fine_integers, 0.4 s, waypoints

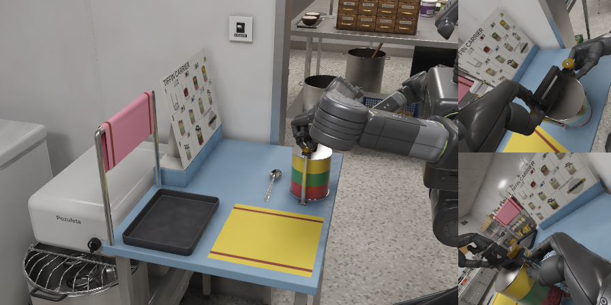R 374 -115 956, 12 98 -13, 99 -12 0, 6, tips 15 35 124, 24 54 126, 7 56 125, -10 43 56, -22 42 51. L 388 20 1015, 0 -1 -100, -83 56 -1, 2, tips 23 -38 121, 22 -49 122, 7 -61 125, -10 -43 56, -22 -42 51. Base. Camera 234 1314 1642, 26 -85 -45, -96 -29 0
37383,-11520,95562,-13994,-12437,-12238,552,1524,3459,12430,2352,5443,12590,677,5578,12507,-1040,4257,5577,-2185,4151,5087,38803,1968,101527,-14808,27705,-157,178,2301,-3809,12125,2195,-4911,12191,701,-6063,12526,-1044,-4265,5585,-2190,-4189,5078,0,0,0

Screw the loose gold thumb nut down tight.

37485,-11753,95538,-14135,-12529,-12188,0,1668,5472,11685,2160,4546,12234,545,4500,11967,-970,4213,5597,-2142,4147,5083,39121,2450,101563,-14770,27691,-44,60,2313,-7687,9682,1807,-2926,11163,427,-3123,10884,-1066,-4298,5566,-2145,-4172,5101,-12,-49,-3
